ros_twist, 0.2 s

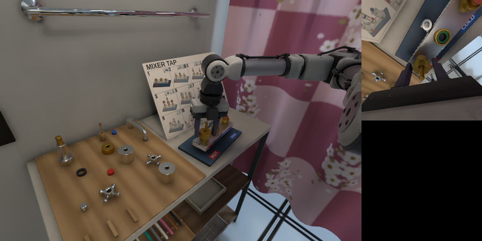R 610 -18 84, 0 -1 -100, -40 -92 1, 51. Base. Camera 232 351 451, 70 -49 -53, -54 -84 5

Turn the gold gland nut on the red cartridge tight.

twist: {linear: {x: 0.000, y: 0.000, z: 0.000}, angular: {x: 0.00, y: 0.00, z: 0.16}}
gripper: {position: 0.051}
cmd_vel: {linear: {x: 0.000, y: 0.000}, angular: {z: 0.00}}
